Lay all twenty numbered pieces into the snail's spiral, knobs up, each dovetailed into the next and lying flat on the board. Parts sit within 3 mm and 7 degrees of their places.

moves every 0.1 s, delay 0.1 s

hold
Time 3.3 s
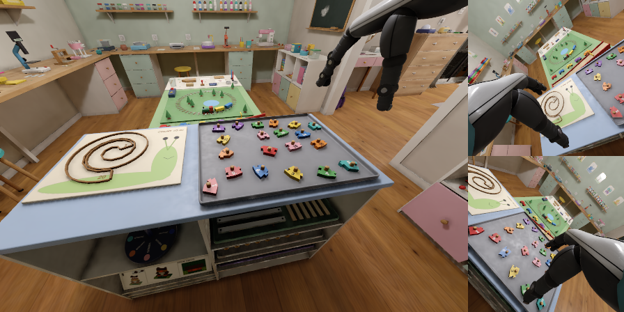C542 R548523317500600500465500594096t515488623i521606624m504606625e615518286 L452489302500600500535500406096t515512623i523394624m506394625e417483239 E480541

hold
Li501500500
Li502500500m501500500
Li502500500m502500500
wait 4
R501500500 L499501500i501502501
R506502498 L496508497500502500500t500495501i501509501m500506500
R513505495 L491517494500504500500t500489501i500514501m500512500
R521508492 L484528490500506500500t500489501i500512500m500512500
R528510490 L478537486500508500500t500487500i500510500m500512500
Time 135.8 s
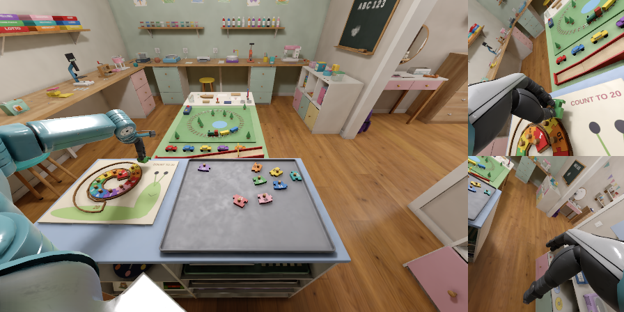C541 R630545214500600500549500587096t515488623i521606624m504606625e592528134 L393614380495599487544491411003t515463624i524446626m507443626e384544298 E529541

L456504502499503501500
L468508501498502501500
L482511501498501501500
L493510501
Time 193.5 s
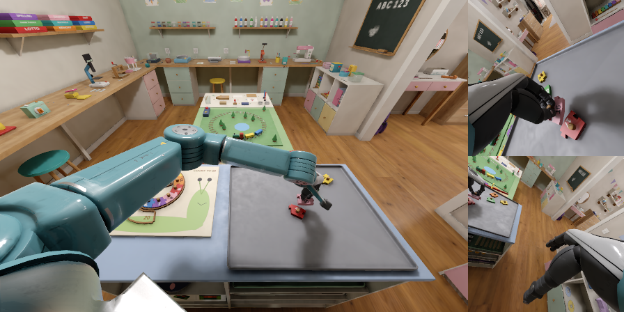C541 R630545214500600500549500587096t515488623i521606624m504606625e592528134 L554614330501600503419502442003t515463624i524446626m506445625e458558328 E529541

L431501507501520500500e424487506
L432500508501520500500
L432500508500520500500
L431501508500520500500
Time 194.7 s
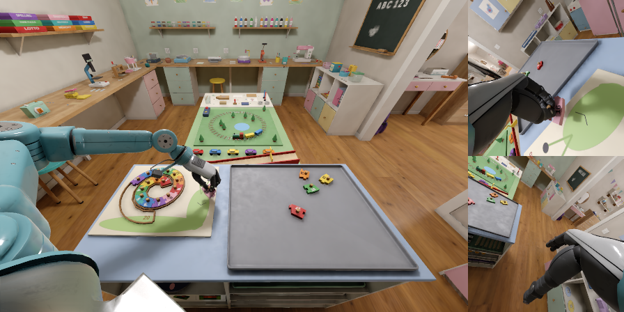C541 R629545214500600500549500587096t515488623i521606624m504606625e592528134 L473614338508600506402507519003t515463624i524446626m506445625e390546306 E529541

L431500509500520499500
L431501509500519499500
L431501508500519499500
L431501508500520499500
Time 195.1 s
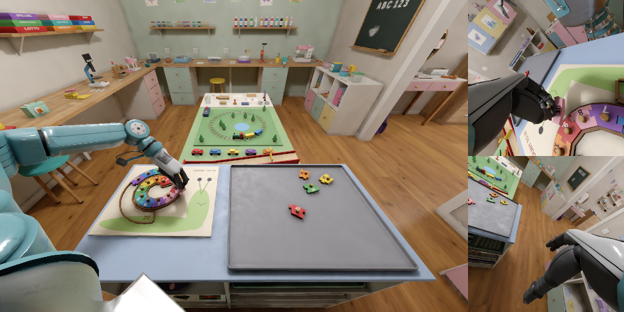C541 R629545214500600500549500587096t515488623i521606624m504606625e592528134 L445614342511599503411509545003t515463624i524446626m506445625e384545299 E529541

L431500509500520499500
L433500509500520499500
L434501508500519500500
L440503507500517500500e515505520
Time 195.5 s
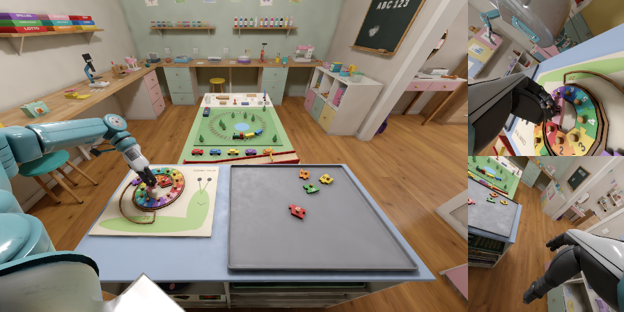C541 R629545214500600500549500587096t515488623i521606624m504606625e592528134 L417614345515599500427511568003t515463624i524446626m506445625e385545300 E529541

L449505507500514500500
L463508506500511500500
L478513502499507500500
L490512502500503500500t502493498
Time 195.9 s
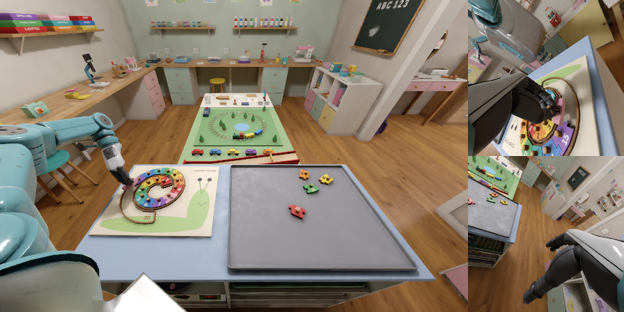C541 R630545214500600500549500587096t515488623i521606624m504606625e592528134 L396616347516599497443512581003t515463624i524446626m506445625e392549308 E529541

L496507501
hold
hold
hold
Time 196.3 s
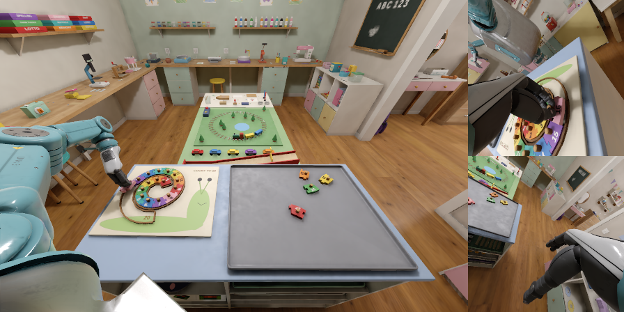C541 R630545214500600500549500587096t515488623i521606624m504606625e592528134 L394619348517599497445512583003t515463624i524446626m506445625e395551310 E529541

L500501500498497500500
L500503500497495499500
L501505501498496499500
L500504501
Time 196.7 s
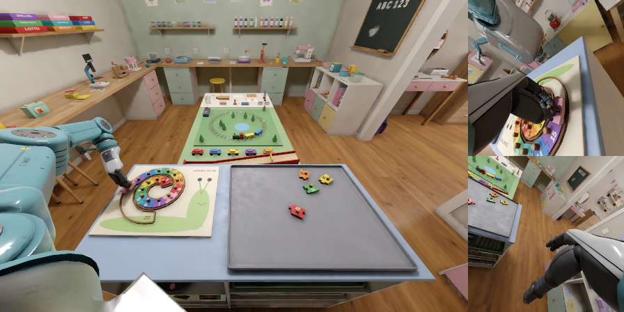C541 R630545214500600500549500587096t515488623i521606624m504606625e592528134 L394620348517598495442515580003t515463624i524446626m506445625e396552311 E529541

L500502502500501500500
L501501502
L501501501500502500500
L501501500
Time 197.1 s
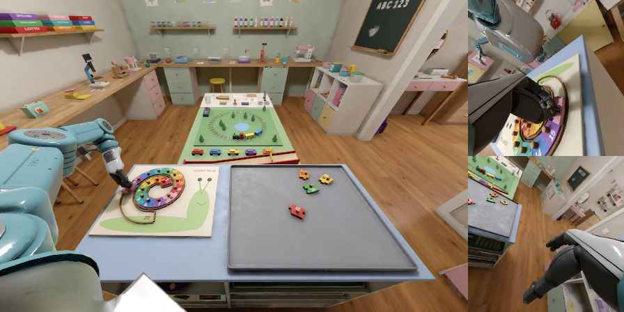C541 R630545214500600500549500587096t515488623i521606624m504606625e592528134 L394621348518598495443515581003t515463624i525446626m506445625e398554313 E529541

L502500499
L503500499
L502501500
L500502500
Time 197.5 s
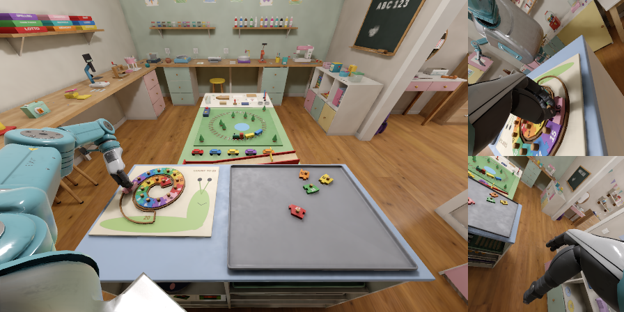C541 R630545214500600500549500587096t515488623i521606624m504606625e592528134 L395621348517598494443515581003t516463624i525446626m506445625e398554312 E529541

L500502499502500503500
L501502498504500505500
L501501498503500505500
L500500500501500504500
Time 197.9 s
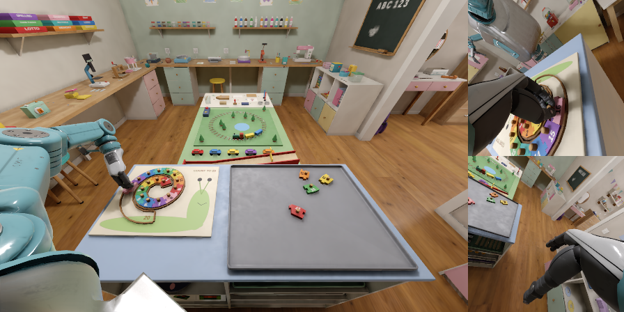C541 R630545214500600500549500587096t515488623i521606624m504606625e592528134 L395622348512599498442509581003t516463624i525446626m506445625e393551309 E529541

L500501501500500504500
L501501500500500505500
L502502500500500506500
L502503500501500506500
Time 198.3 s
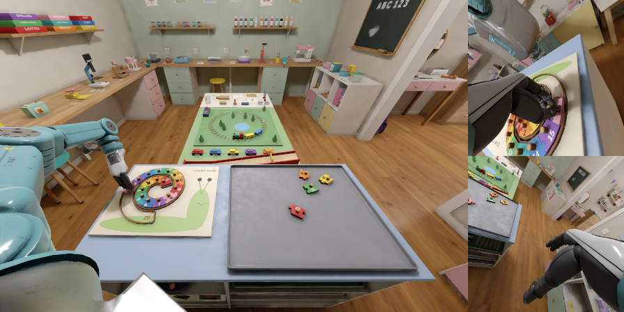C541 R630545214500600500549500587096t515488623i521606624m504606625e592528134 L395622348506600498442505581003t516463624i525446626m506445625e393550308 E529541

L502504500500500504500
L502504499500500502500
L501504500
L500502500
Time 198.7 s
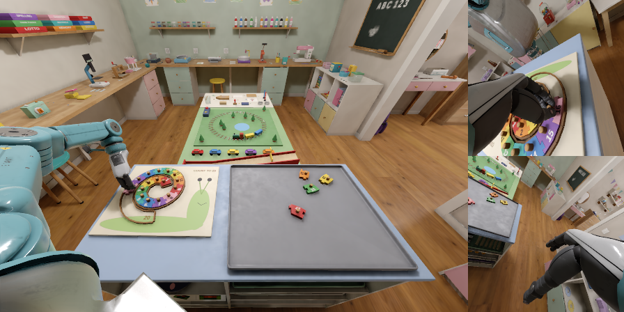C541 R630545214500600500549500587096t515488623i521606624m504606625e592528134 L396624348501600498442502581003t516463624i525446626m506445625e392550308 E529541

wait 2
L500501500t501496499i499502499m500502499
L500500500t500501500i500501500m500501500
Li500499500m500499500
L500499500t500502500i500498500m500498500
L500498500t500502500i500497500m500497500
L500496500t500503500i500497500m500497500
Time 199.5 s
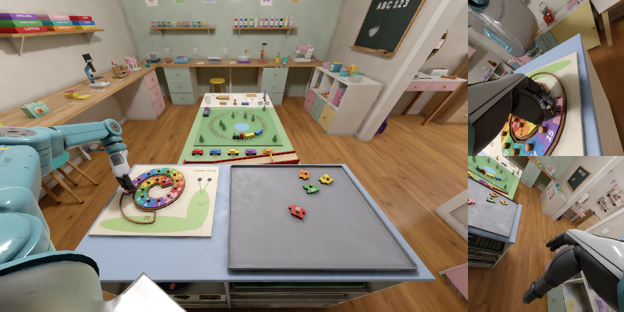C541 R630545214500600500549500587096t515488623i521606624m504606625e592528134 L396624348501600498442502581008t516466624i525443626m506443626e392550308 E529541

L501492500t500508500i500491500m500491500
L503487500500499501500t500506500
L513483499500497501500i499494500
L526483498500495500500m500498500
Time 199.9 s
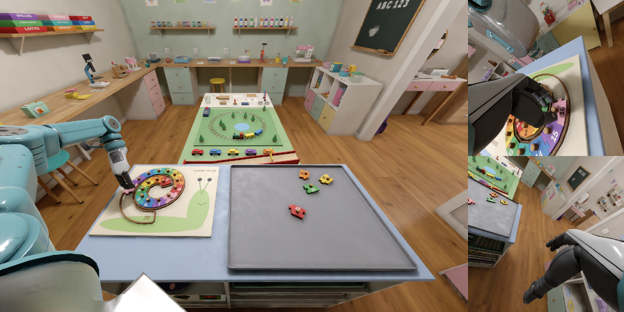C541 R630545214500600500549500587096t515488623i521606624m504606625e592528134 L398619348500600498440501580022t515472624i524435626m506434626e390547306 E529541

L543489498500491499500
L554496498500489500500
L561499497500487500500
L563500497500487499500
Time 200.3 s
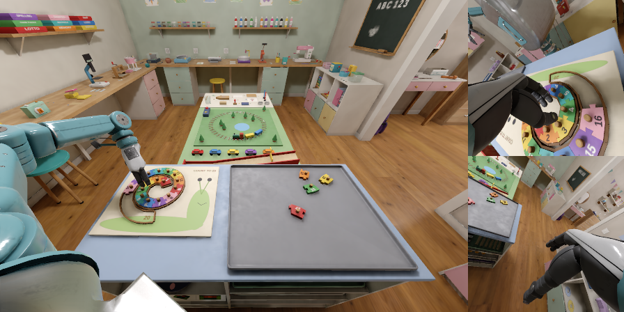C541 R630545214500600500549500587096t515488623i521606624m504606625e592528134 L418616347500600499430500571023t515472624i524435626m506434626e388546304 E529541

L563500497500487499500
L563500497500487499500e507498509
L564500497500486499500
L565500497500486499500
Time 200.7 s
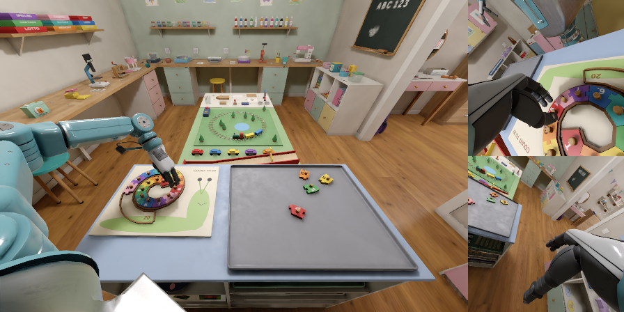C541 R629545214500600500549500587096t515488623i521606624m504606625e592528134 L445615346500600499417500556023t515472624i524435626m506434626e391545307 E529541

L564501497500487500500
L564500497501487500500
L564500497501487499500
L564500497500487499500
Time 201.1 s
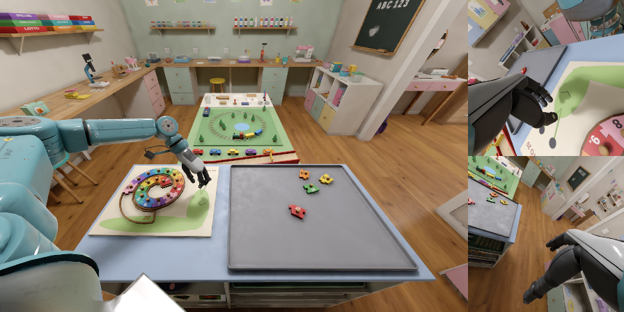C541 R629545214500600500549500587096t515488623i521606624m504606625e592528134 L471615344500600500408500540023t515472624i524435626m506434626e398547314 E529541

L561501497500487499500e530500521
L558501498501488499500e530498519
L550500498501489499500e530498517
L542501498500491500500
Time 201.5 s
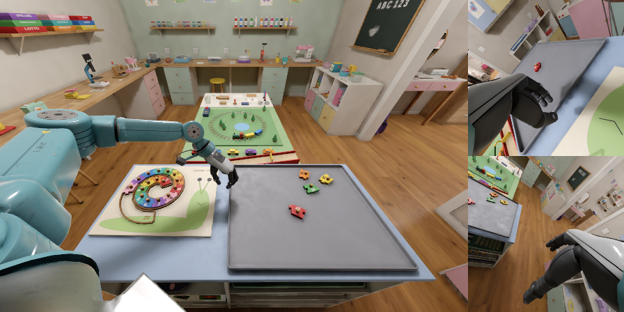C541 R629545214500600500549500587096t515488623i521606624m504606625e592528134 L492615343500600500403500526023t515472624i524435626m506434626e408547320 E529541

L530502499501494500500
L520503500501496500500
L510502500
hold
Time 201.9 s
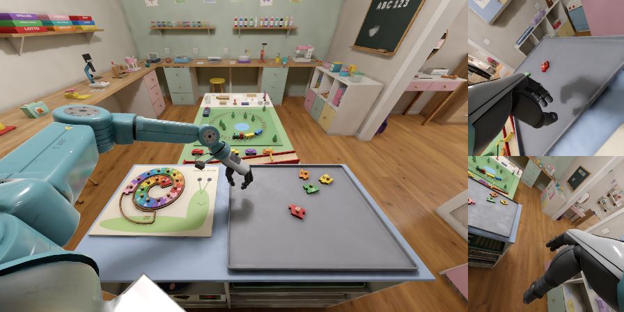C541 R629545214500600500549500587096t515488623i521606624m504606625e592528134 L504616343500600500402500517023t515472624i524435626m506434626e418547325 E529541

L500501500
hold
hold
L500500500 B501496500
B502487500
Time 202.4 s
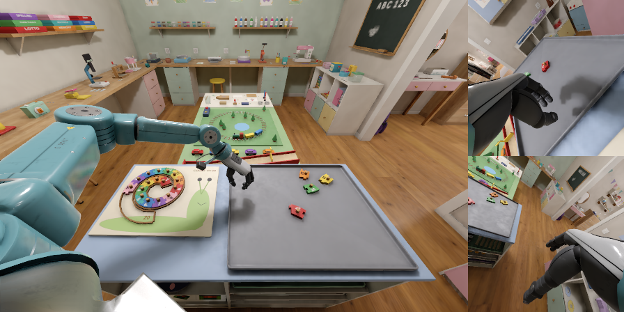C541 R630545214500600500549500587096t515488623i521606624m504606625e593528134 L504616343500600500402500517023t515472624i524435626m506434626e418547325 E529541

B503473500
B505460500
B506450499
B507444499
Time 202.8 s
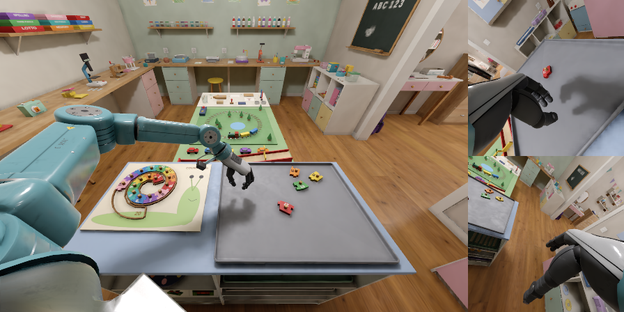C541 R630545214500600500549500587096t515488623i521606624m504606625e590528135 L504616343500600500402500517023t515472624i524435626m506434626e415547326 E529541

B508441500
B508441500
B507446500
B505454500
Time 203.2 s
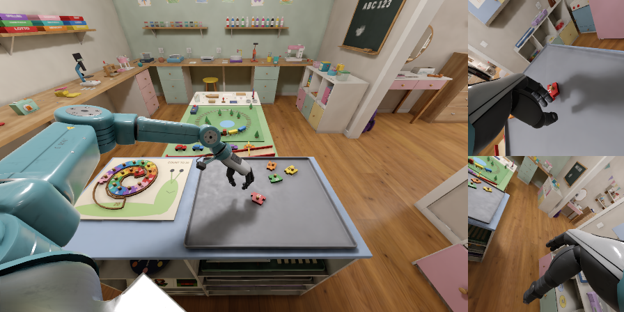C541 R629545214500600500549500587096t515488623i521606624m504606625e589528135 L504616343500600500402500517023t515472624i524435626m506434626e414547326 E529541

B504465500
B503477499
hold
hold
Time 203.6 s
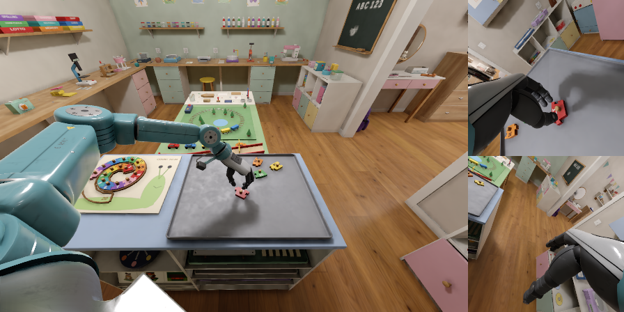C541 R629545214499600500549500587096t515488623i521606624m504606625e591528134 L504616343499600500402499517023t515472624i524435626m506434626e417547325 E529541

hold
hold
hold
hold
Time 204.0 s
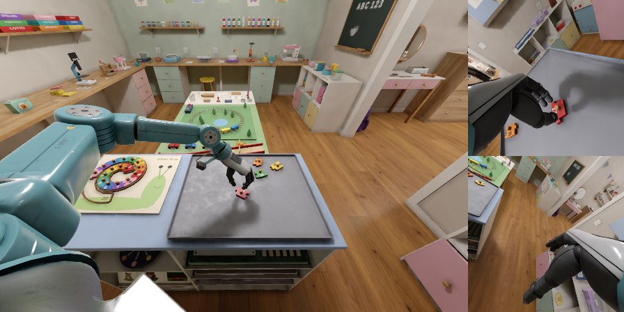C541 R629545214500600500549500587096t515488623i521606624m504606625e592528134 L504616343500600500402500517023t515472624i524435626m506434626e417547325 E529541

hold
hold
hold
L504506497t500494500i500506500m500506500
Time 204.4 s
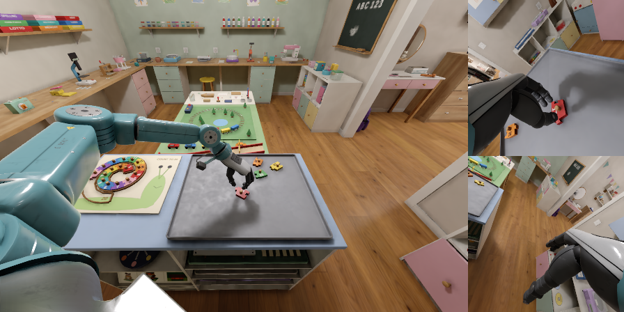C541 R629545214500600500549500587096t515488623i521606624m504606625e592528134 L504616343500600500402500517023t515472624i524435626m506434626e417547325 E529541

L507512495
L506515496i500507500m500506500
L503514499t500495500i500507500m500506500
L500513500t499496500i500507500m500506500
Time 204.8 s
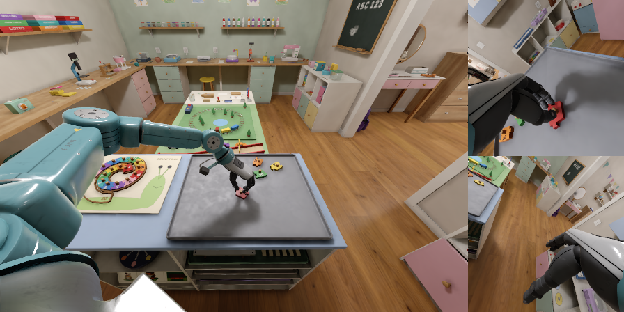C541 R629545214500600500549500587096t515488623i521606624m504606625e592528134 L506622341500600500402500517009t516466624i524442626m506441626e420549326 E529541

L500511500t499496500i500507499m500506499
L500507500t500499500i500504499
Lt501495499i499503499m500502499
Lt501492497i499503499m500502499
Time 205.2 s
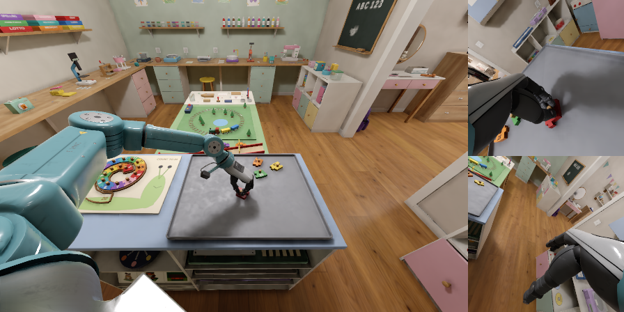C541 R630545214500600500549500587096t515488623i521606624m504606625e592528134 L506625341500600500402500518003t515464625i524447626m506445626e421551326 E529541

hold
Lt501491498i499504499m500504499
Lt501492498
hold
L500495500500499500500
L499486500
L491478501499496500500
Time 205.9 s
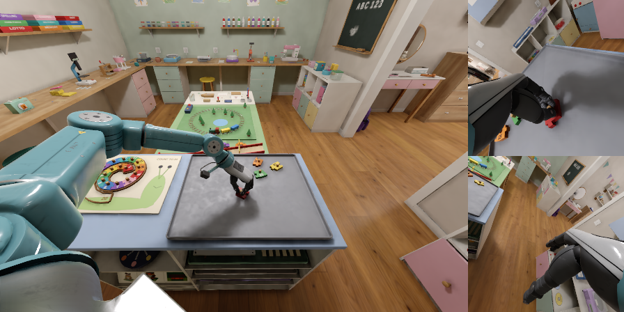C541 R629545214500600500549500587096t515488623i521606624m504606625e592528134 L506623341500600500401500517003t515464625i524447626m507445626e420550326 E529541

L477474502499490500500
L460479504499482501500e458483481
L445488505498475501500e450487472
L436496506498472501500
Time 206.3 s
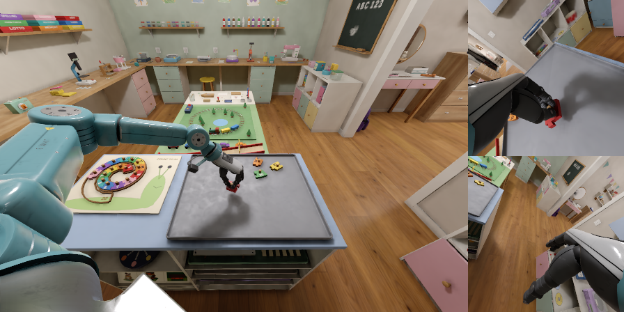C541 R630545214500600500549500587096t515488623i521606624m504606625e592528134 L491614343499600499400499493003t515464625i524447626m507445626e404544318 E529541

L432500506498471501500
L432500506498470500500
L432500506498470500500
L432500506498470500500
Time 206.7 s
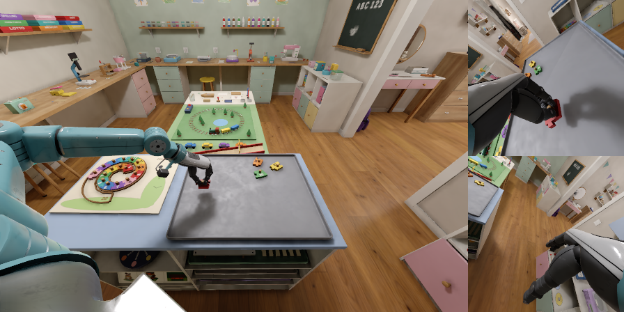C541 R630545214500600500549500587096t515488623i521606624m504606625e592528134 L463614345501600496412499452003t515464625i524447626m507445626e384544298 E529541

L432500506498470500500
L432500506498470500500e477503453
L432500506498470500500e483503456
L432501506498470500500e487502460
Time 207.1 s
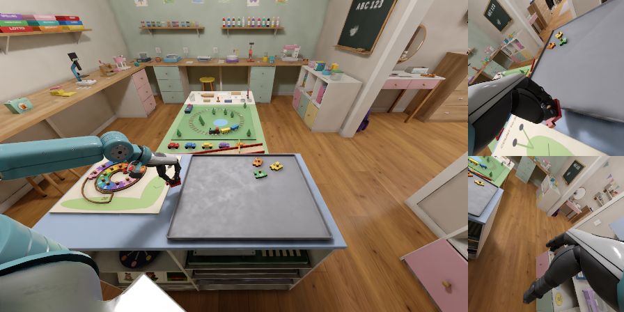C541 R630545214500600500549500587096t515488623i521606624m504606625e592528134 L438614347504600494436497423003t515464625i524447626m507445626e375544283 E529541

L431501506498470500500e491502465
L432500506498470499500t502492498m500504498e494503470
L432500506498470499500e496502475
L432500506499470499500e497500479
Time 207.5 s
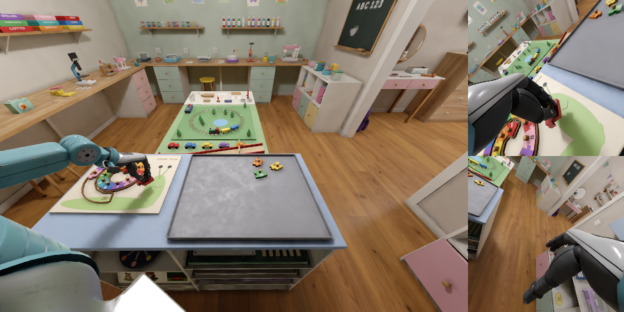C541 R629545214500600500549500587096t515488623i521606624m504606625e592528134 L406614350509599493480495402003t516464625i524447626m507445626e371545265 E529541

L431500505499470500500e498500484
L431500505499470499500e499501490
L432500506500470499500e500502495
L433500506500471499500e500501501
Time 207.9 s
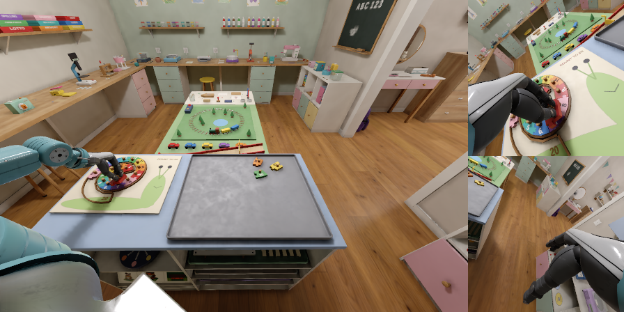C541 R629545214500600500549500587096t515488623i521606624m504606625e592528134 L378614352513599497523494403003t516464625i524447626m507445626e370546260 E529541

L435500505500471499500e500501507
L441501505500474499500e501502510
L450504504500478499500
L464508504500484499500
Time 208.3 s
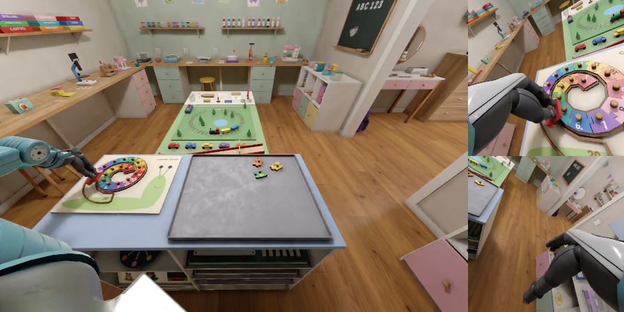C541 R630545214500600500549500587096t515488623i521606624m504606625e592528134 L353615354516599502557492418003t516464625i524447626m507445626e371547264 E529541

L479511503501490499500
L490511502
L497506501
hold
